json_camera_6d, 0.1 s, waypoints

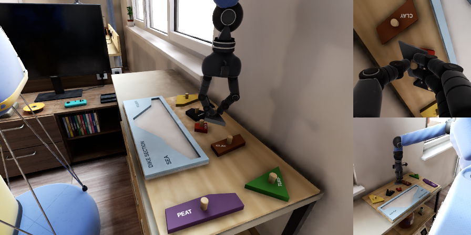R 128 -32 627, -1 86 51, -99 -8 12, 3, tips 0 -15 177, 15 12 178, -15 11 178. Camera 388, 1 -86 -50
{"arm": {"position": [0.128, -0.032, 0.627], "rotation": [-0.141, 0.500, -0.855, -0.990, -0.077, 0.119], "gripper": 0.003, "thumb": [0.000, -0.015, 0.177], "index": [0.015, 0.012, 0.178], "middle": [-0.015, 0.011, 0.178]}}

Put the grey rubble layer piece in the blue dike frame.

{"arm": {"position": [0.105, -0.014, 0.600], "rotation": [-0.680, 0.359, -0.640, -0.733, -0.349, 0.584], "gripper": 0.000, "thumb": [0.000, -0.012, 0.176], "index": [0.015, 0.011, 0.177], "middle": [-0.015, 0.009, 0.177]}}
